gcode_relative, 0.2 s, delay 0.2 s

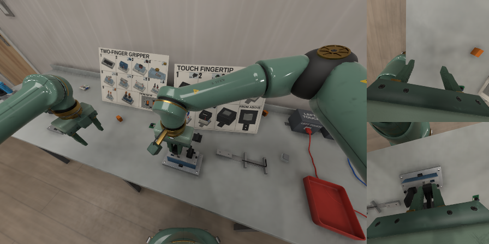R 397 27 105, 0 0 -100, 30 96 0, 21. L 463 360 103, 0 0 -100, 92 -38 0, 66. Base. Head 0 48. Camera 173 0 503, 67 0 -75, 0 -100 0

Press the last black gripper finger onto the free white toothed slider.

T1 G91 G1 X0.5 Y0.6 Z-0.5 A0.0 B0.0 C0.0 S0.3
